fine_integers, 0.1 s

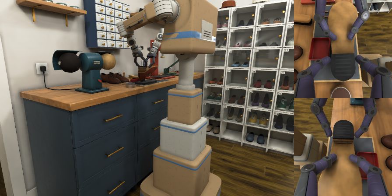R 432 -150 1058, 0 62 -78, 100 1 0, 27, tips 0 -22 146, 0 22 147. L 430 -82 1063, 0 -57 -82, -100 -1 0, 56, tips 0 37 146, 0 -36 146. Base. Camera -510 1153 1135, 57 -79 -22, -81 -59 0
43160,-14956,105771,-18271,-18386,-6382,2746,0,-2231,14572,0,2175,14652,43025,-8226,106262,18830,-18630,5911,5644,0,3673,14638,0,-3631,14643,0,0,0

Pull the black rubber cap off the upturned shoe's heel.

43105,-15041,105424,-18329,-18406,-6333,2938,0,-2292,14635,0,2275,14652,43038,-8234,106270,18833,-18630,5906,4199,0,2866,14594,0,-2791,14598,13,2,0
